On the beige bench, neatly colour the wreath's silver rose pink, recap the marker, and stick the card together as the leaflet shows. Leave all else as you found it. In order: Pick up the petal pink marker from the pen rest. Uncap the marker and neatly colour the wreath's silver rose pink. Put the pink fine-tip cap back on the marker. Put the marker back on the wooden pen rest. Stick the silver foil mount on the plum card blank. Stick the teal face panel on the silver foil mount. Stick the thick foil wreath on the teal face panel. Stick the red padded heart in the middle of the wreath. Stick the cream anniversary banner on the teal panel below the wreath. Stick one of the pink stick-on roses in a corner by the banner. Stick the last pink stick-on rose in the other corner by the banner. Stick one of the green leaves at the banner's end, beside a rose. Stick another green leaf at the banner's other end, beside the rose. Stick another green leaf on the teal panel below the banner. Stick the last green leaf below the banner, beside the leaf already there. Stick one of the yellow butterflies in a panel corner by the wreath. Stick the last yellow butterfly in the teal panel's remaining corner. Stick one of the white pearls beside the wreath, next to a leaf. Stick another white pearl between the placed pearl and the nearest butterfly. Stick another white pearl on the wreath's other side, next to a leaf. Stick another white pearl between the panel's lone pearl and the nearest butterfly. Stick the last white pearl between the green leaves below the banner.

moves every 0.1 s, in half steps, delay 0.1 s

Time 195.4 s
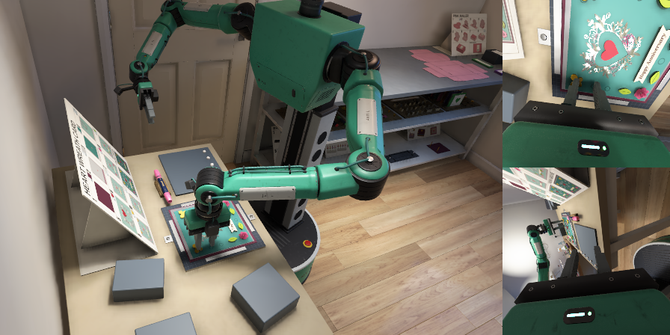C538 R438681534540544419482590540031e437621661 L500697410500600500590500544028e591626418

L507470556500522500500
L508480585500534500500
L510492606500542500500
L511498614501546499500
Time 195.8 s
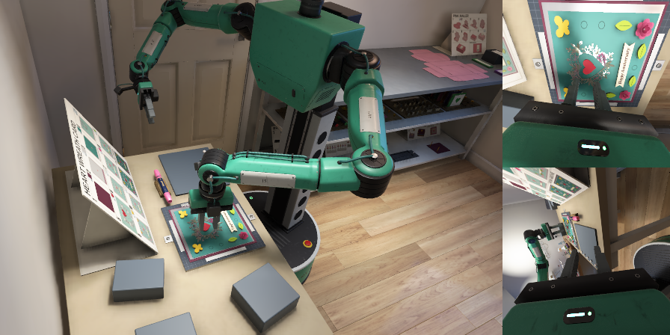C538 R438680534540544419482590540031e437621662 L501692425499600500597501525028e593623417

L509498616501546499500
L509498616501546501500e477502504
L511498614501546501500
L511496614500546500500
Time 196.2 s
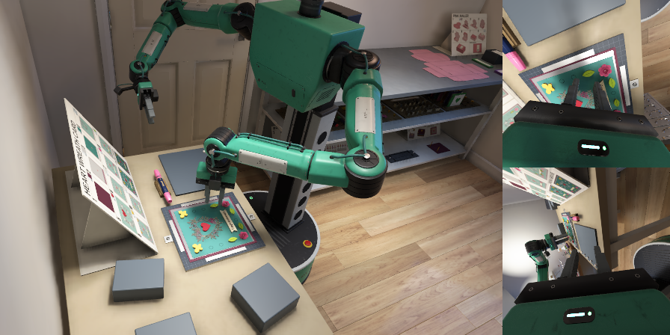C538 R438680534540544419482590540031e437621661 L502692450499600500599501490028e590624417

L511496617501546499500
L511498614501544499500
L510500606500542500500
L509506580501532501500
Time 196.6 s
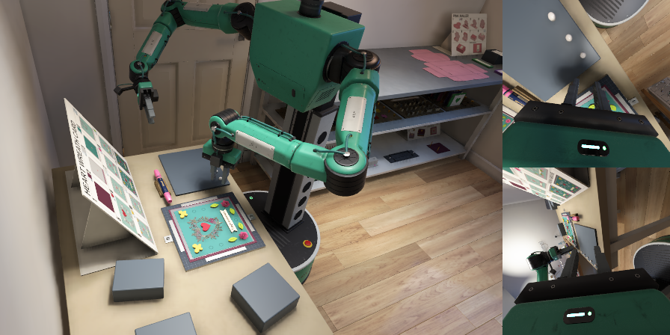C538 R438680534540544419482590540031e437621661 L504691475500600500590500456028e580626420

L507512551501520501500
L504510523500510500500
L503502506
hold
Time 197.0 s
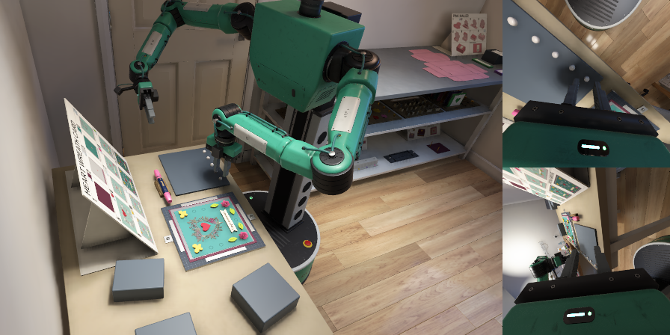C538 R438680534540544419482590540031e436621661 L505694485500600500583500445028e573629423

hold
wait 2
L503514500500500500494
L504526498
L506530500
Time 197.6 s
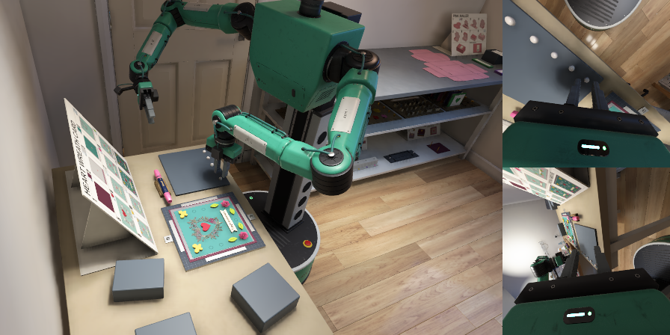C538 R438680534540544419482590540031e437621661 L505696485500600500583500445022e573630423

L503524500
L503514500
hold
hold
